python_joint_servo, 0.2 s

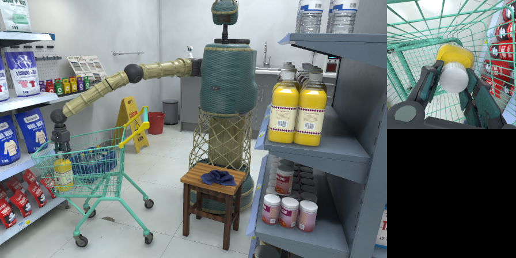R joints 92 17 -36 42 -138 58 -45, 883 -679 566, 0 -1 -100, 3 -100 1, 40. Torso joints 490. Base. Camera 1943 591 1195, -88 -38 -29, -40 92 2
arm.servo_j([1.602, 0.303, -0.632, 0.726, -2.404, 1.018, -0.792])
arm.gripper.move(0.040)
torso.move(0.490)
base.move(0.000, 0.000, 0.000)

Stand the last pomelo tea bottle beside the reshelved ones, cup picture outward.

arm.servo_j([1.633, 0.301, -0.634, 0.753, -2.402, 1.031, -0.809])
arm.gripper.move(0.030)
